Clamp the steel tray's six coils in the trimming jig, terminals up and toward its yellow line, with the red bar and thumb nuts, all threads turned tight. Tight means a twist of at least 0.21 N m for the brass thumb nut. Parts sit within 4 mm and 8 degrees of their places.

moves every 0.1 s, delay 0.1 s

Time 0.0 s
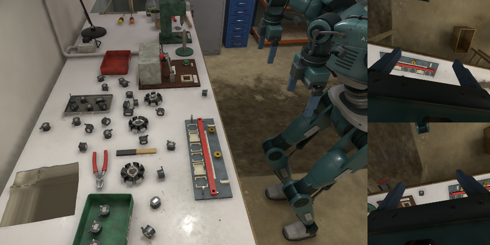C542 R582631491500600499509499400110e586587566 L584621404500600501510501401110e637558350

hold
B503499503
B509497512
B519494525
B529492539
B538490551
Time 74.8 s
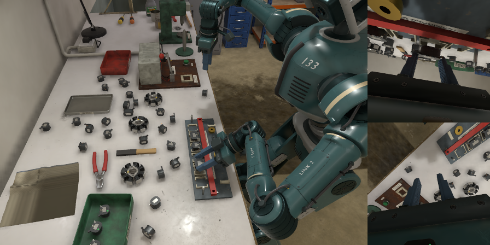C542 R524638482500600500465500406035e561589547 L512683397421561494508500400043e552642326

L500505499
L501506500e499499501
L501506501
L500505501
L500505500
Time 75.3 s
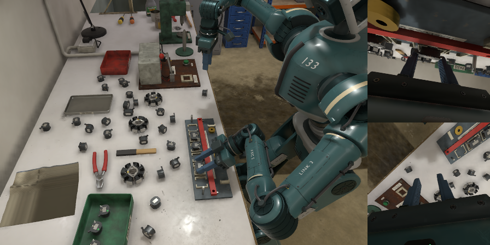C542 R524637482500600500465500406035e561589547 L512686397421560494508500400043e552642327

hold
hold
L500500500
hold
hold
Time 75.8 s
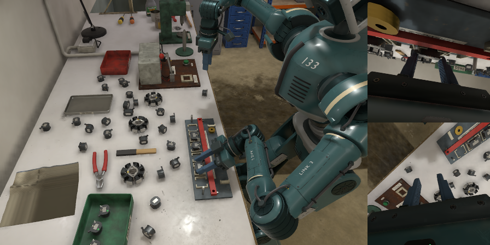C542 R524638482500600500465500406035e561589547 L512686397421560494508500400043e552642327

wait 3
L500500500500500500510
L500500499500500500506
hold
L500500500
hold
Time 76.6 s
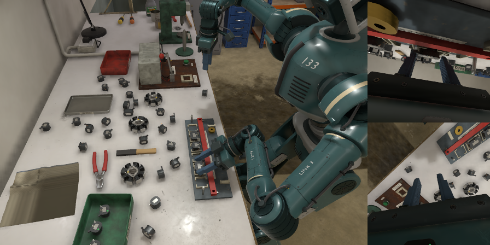C542 R524637482500600500465500406035e561589547 L512686397421561494508500400049e552642326

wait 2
R500500500500500500504 L510490501
L519478499499501499500
L519468488497503495500
L512465473494505490500e503469471
L509470459492508484500e513456456
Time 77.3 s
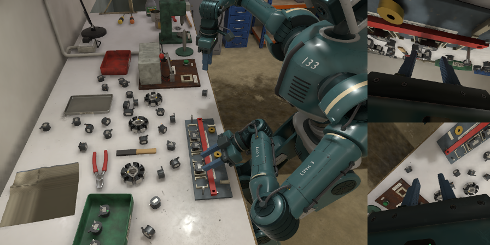C542 R524638482500600500465500406039e561589547 L518679396422563494506498400049e552640324

L511477450490511480500e527450446
L509486459492510483500
L504493480
L500499495499501497500
hold
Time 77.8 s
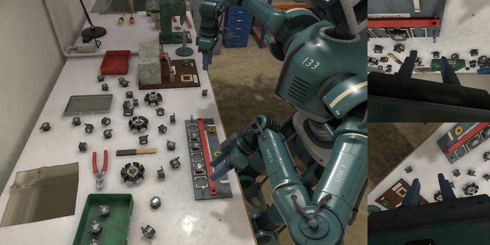C542 R524637482500600500465500406039e561589547 L522668377439579496489486402049e562621305

hold
hold
R492513495500496505500 L500498487498503496500
R483528489500492511500 L502495473497506491500
R475540483500488516500 L503492459495510486500
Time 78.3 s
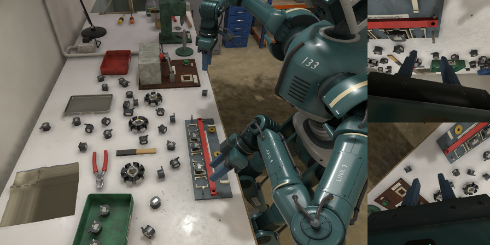C542 R522639481497600500467499406039e560590547 L522668375442581495487485402049e563620303

R470547480500486519500 L504490451495512483500
R467551479501485521500 L505488447495513482500
R468551478503485522500e477517487 L505488447496514481500
R468550478504486522500e474519483 L505488446497515481500
R469547479504487521500e474521481 L505488447498515481500
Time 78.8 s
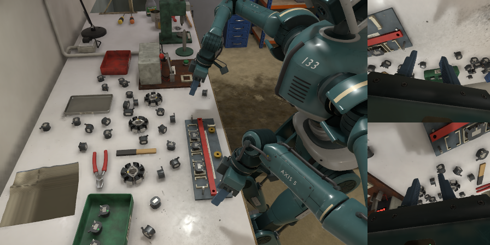C542 R507663471466594498492494401039e551597542 L524663351466594498463484408049e586607291

R475538483503489518500 L506488448498515482500
R482527488503492513500 L505488451499515483500
R490515494502496507500 L505491460499512486500
L503493472500508490500
L502496486500504495500
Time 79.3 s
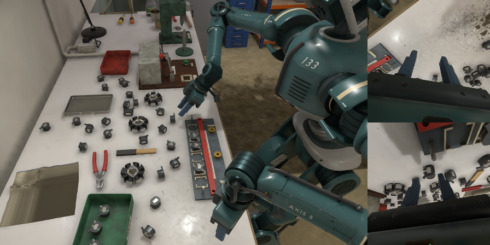C542 R496681463443582495509500400039e541606534 L527657325495600501439498421049e595604289

hold
hold
L500501500499500500500
hold
R499502500
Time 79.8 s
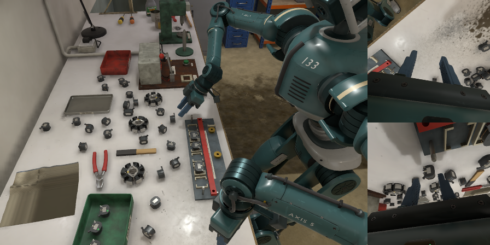C542 R496681463443582495509500400039e541606534 L527656321500600500436500423049e595604289

R497511499
R495520499
R493523499
R490519499
R491514499
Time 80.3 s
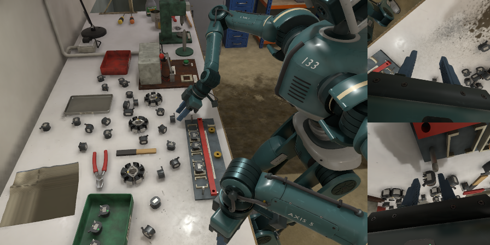C542 R494687463443582495509500400039e540609533 L527656321500600500436500423049e595604289

R493510499
R496506500
hold
hold
R500500500500500501461
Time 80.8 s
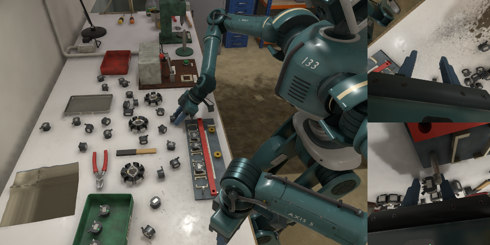C542 R491692463443582495509500400039e538612531 L527656321500600500436500423049e595604289

hold
hold
hold
hold
hold
R500484500
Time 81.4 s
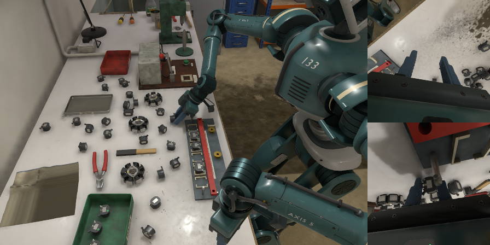C542 R491692463442581495509500400029e538612531 L527656321500600500436500423049e595604289

R501469498498500499500
R504461487492504496500
R507463475485509493500e498485498
R510469462479514490500e493490493
R513476454474516488500e492499491
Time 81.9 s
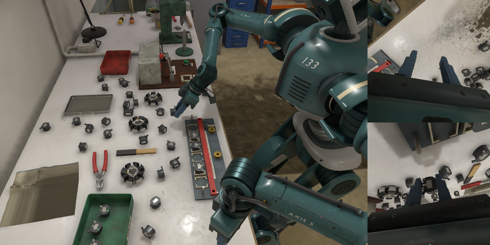C542 R493678458446583489503489401029e539606532 L527656321500600500436500423049e595604289

R515485451473518485500e490506488
R514492451473518483500e489510485 L500500500
R513497450474518482500
R514499451475518481500
R515499452477518479500
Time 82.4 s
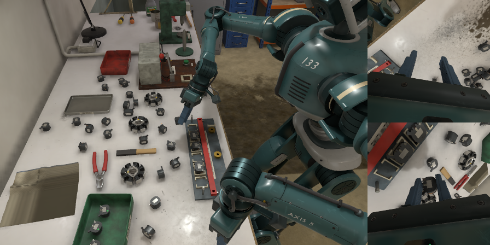C542 R500671433462586464464451420029e534608525 L527656321500600500436500423049e595604289

R515499452478517477500
R514499452480516476500
R514500451481516475500
R515500452482516474500e493521475
R515502453483516472500
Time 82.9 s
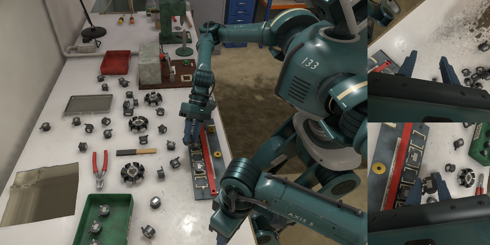C542 R507670407483579441423452458029e529620514 L527656321500600500436500423049e595604289

R515506453485514471500
R515511454487513471500
R512516462490510475500
R508519473492508482500
R504522486495504491500
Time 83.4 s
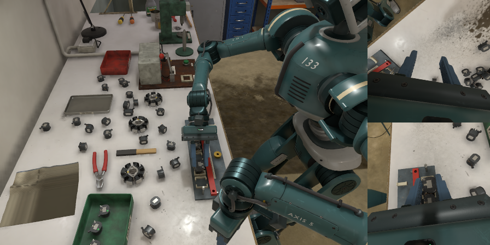C542 R515674384504566425401492488029e528633499 L527656321500600500436500423049e595604289

R502523495
R501515500500500500500
R501506501
hold
hold
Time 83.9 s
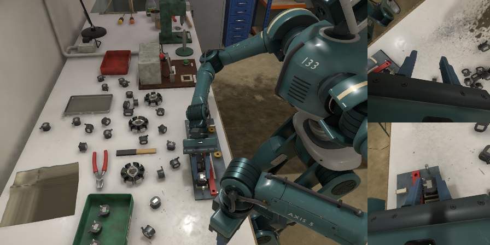C542 R516683380506562422400500492029e530640496 L527656321500600500436500423049e595604289

R500500500
R500501499
R499502497
R500504498
R500504499
R500505500
R500505500
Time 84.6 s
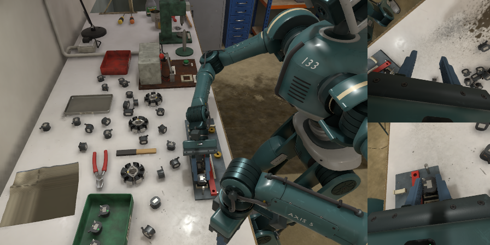C542 R516684379506562422400500492029e531641495 L527656321500600500436500423049e595604289

R500505500
R500504500
hold
hold
hold
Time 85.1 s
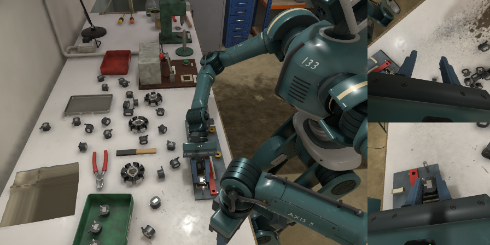C542 R516686379506562422400500492029e531642495 L527656321500600500436500423049e595604289

R500500500500500500510
R500500500500500500506
hold
hold
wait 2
R499489510
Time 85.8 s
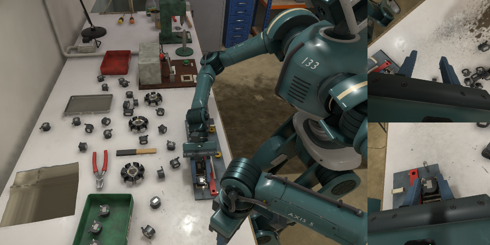C542 R516686379506562422400500492035e531642495 L527656321500600500436500423049e595604289

R497477520500499500504
R490469529502496501500
R483471533505492502500
R475478541507487503500
R470487548507484504500
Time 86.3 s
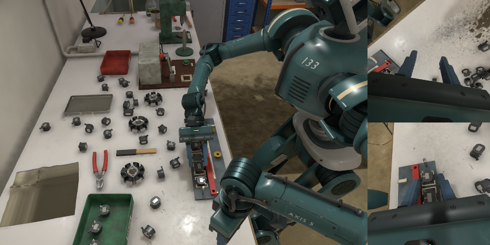C542 R512676390509565424401498486039e530634504 L527656321500600500436500423049e595604289

R467494553507482504500
R467499554507481503500
R466501555507481503500
R466501555507481503500
R466502555507481502500
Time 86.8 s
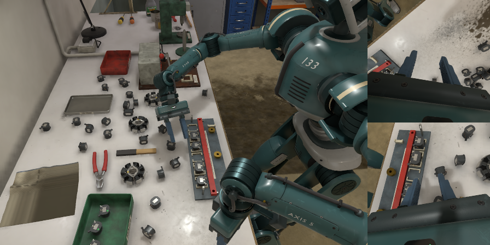C542 R496672417526574438410495456039e529627510 L527656321500600500436500423049e595604289

R466504554506481501500
R468510550505482501500
R471517546505484501500
R476519538504487501500
R482516529503490500500
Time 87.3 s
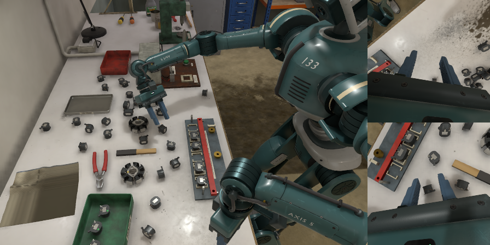C542 R479676444541580456429498430039e524622500 L527656321500600500436500423049e595604289

R490510517502493500500
R496505507
hold
hold
hold
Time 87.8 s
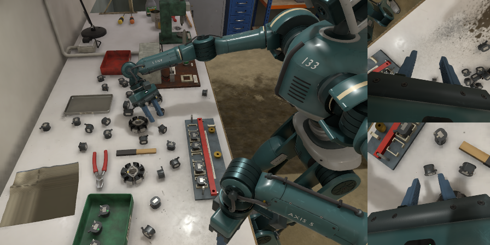C542 R474681452545581463437499423039e522621489 L527656321500600500436500423049e595604289

hold
R501512498
R503523496
R506526494501499500500
R507521494
R507516494
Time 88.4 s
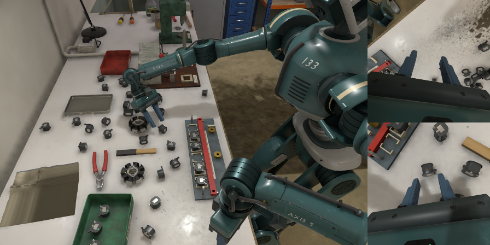C542 R475688450545581463437500423039e522624486 L527656321500600500436500423049e595604289

R506512496
R504506498
R501502499
hold
R500501500500500500461
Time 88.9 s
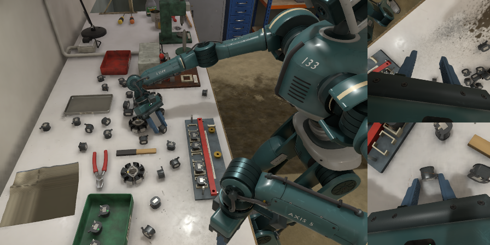C542 R478693449545582464437500422039e523627488 L527656321500600500436500423049e595604289

hold
hold
hold
hold
hold
R501486500
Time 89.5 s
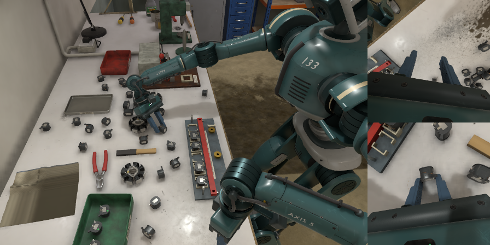C542 R478693448545582463437500422029e523627487 L527656321500600500436500423049e595604289

R501472500501502499500
R503465500503510496500
R507471500506519492500
R510478499508526490500
R511484499510531488500
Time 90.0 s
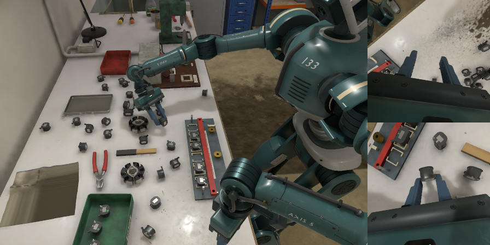C542 R479681448544581462427507432029e524623498 L527656321500600500436500423049e595604289

R512487499510533486500
R511489500510533486500e508494526
R511490500510532486500
R511490500509532485500
R511492499508532484500
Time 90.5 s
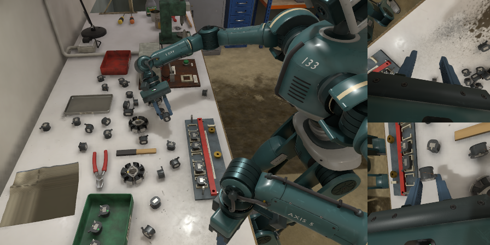C542 R485674448538579453408535484029e528621513 L527656321500600500436500423049e595604289

R511494499508532483500
R511495499508532483500
R511495500508531482500
R511496500507531482500
R511497499507531481500
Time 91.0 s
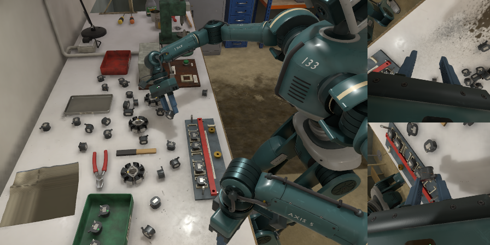C542 R491671448532576444430559540029e534619523 L527656321500600500436500423049e595604289

R511498499506531481500
R511499500506531480500
R511500500505530479500
R511499500505529479500
R511499500504529479500
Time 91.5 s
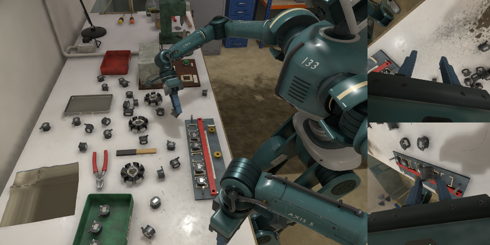C542 R496670448525573436486568572029e540618531 L527656321500600500436500423049e595604289

R511499500504529478500e511493513
R511500500503529477500
R511500499503529477500
R511502499502528477500
R511502500502528476500
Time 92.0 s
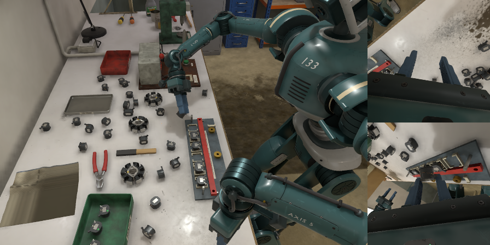C542 R502670448518568429549556567029e546616537 L527656321500600500436500423049e595604289

R511504500501527475500
R511505500501527475500
R511508500500527475500
R510508500500526476500
R509512500500521480500
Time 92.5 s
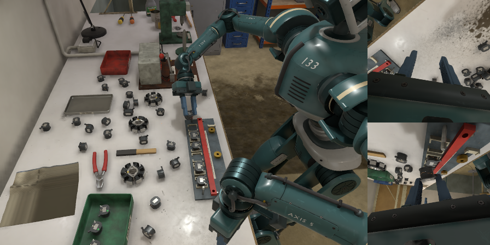C542 R508672448511563423592523531029e552615542 L527656321500600500436500423049e595604289

R506516500500515485500
R504521500500508491500
R501523500500503497500
R500515500500501500500
hold
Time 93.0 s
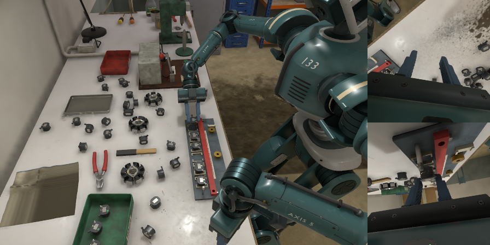C542 R510681447507561421600500509029e553618543 L527656321500600500436500423049e595604289

hold
hold
R500500500
R500502499
R499503499
R499504498
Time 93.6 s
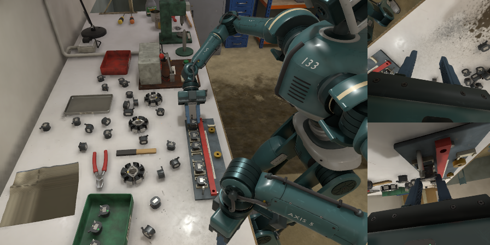C542 R510683447506561421600500508029e553619543 L527656321500600500436500423049e595604289

R499504498
R499505499
R499505500
R499504500
R500504500
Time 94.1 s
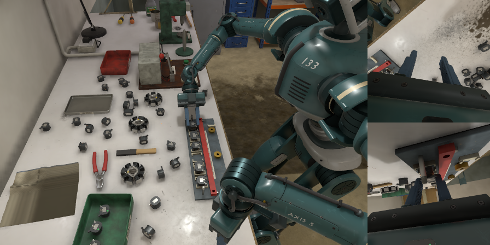C542 R510685447506561421600500508029e552620541 L527656321500600500436500423049e595604289

R500505500
R500505500
hold
R500500500
hold
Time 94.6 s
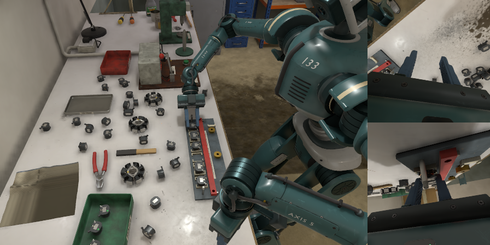C542 R510687447506561421600501508029e552621541 L527656321499600500436500423049e595604289

hold
hold
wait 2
R500500501500500500510
R500500501500500500506
hold
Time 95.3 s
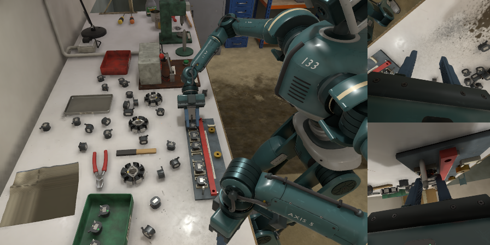C542 R510687447506561421600500508031e552621541 L527656321500600500436500423049e595604289

hold
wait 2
R500489510
R499478517500499501496
R497471508502496508500
R496472492504492516500
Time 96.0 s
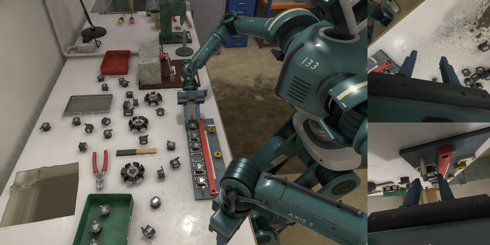C542 R510682451506561421600501508035e555618544 L527656321500600500436500423049e595604289

R495478481506489524500
R494486476508486530500
R493492474510484532500
R493496474511483532500
R493499475512483530500
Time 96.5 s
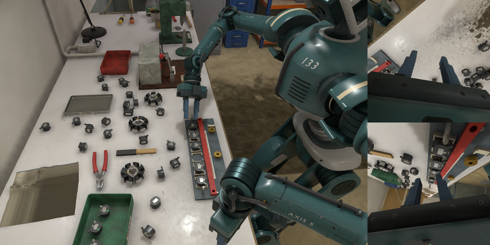C542 R507672442493570429586540531031e550612542 L527656321500600500436500423049e595604289

R493500475513483529500
R493500475515482529500e474493475
R492500475516481528500e474494473
R492501475518481527500e473495468
R493501476519481526500e474495465
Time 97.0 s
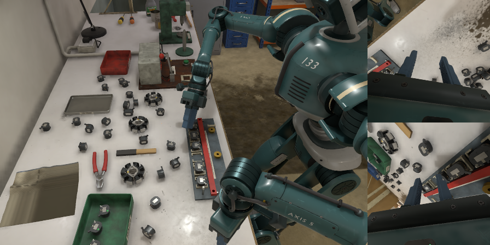C542 R504672428475578442541562566031e538609530 L527656321500600500436500423049e595604289

R493500476519480524500e476492464
R493501476521480523500e476490458
R493504476522480522500e477488453
R493509475523480521500
R493513476524480519500
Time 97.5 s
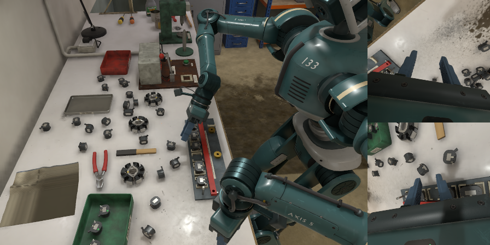C542 R500674414456581461483535592031e523604504 L527656321500600500436500423049e595605289

R494516477524481517500
R495515482519485514500
R497511487514490510500
R499507493507495505500e498497482
hold
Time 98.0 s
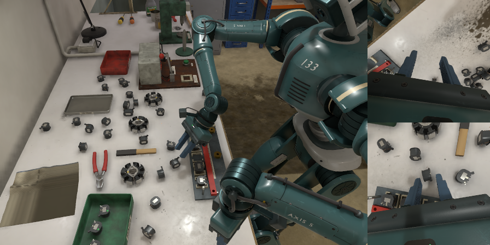C542 R498680405445579475455497589031e519603486 L527656321500600500436500423049e595605289

R500500500500500500500
R500501501
R499501500
R498509498
R497518496
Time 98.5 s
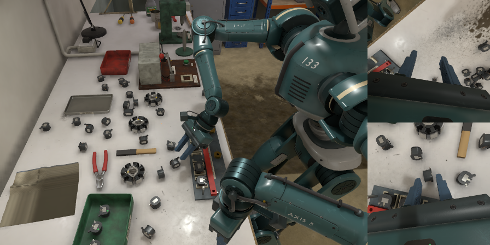C542 R497681404444579476454495589031e519603484 L527656321500600500436500423049e595604289

R494521495
R491517495
R491512496
R494509497
R497505499
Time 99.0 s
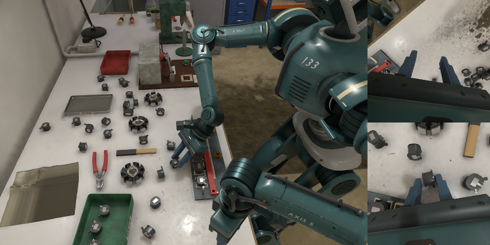C542 R494690402444579476454495589031e519609481 L527656321500600500436500423049e595604289

hold
R500500500
R500499500500500500469
hold
hold
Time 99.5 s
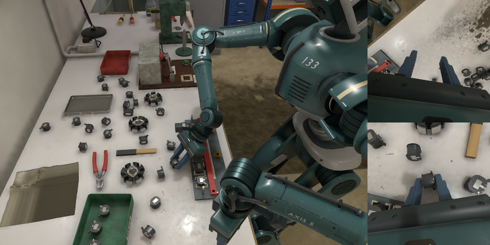C542 R493691402444579475454495589025e519610481 L527656321500600500436500423049e595604289

R500500500
hold
hold
R500484500e499486500
R500470500499501499500
R500467499492506492500
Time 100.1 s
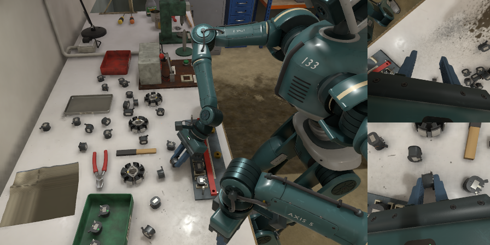C542 R493685402444579475454496589021e519605482 L527656321500600500436500423049e595604289

R501476500485511485500
R500483500481515480500
R500489500479516476500
R500491499479517474500e505508527
R500492500481518473500e505508522 Le499501500
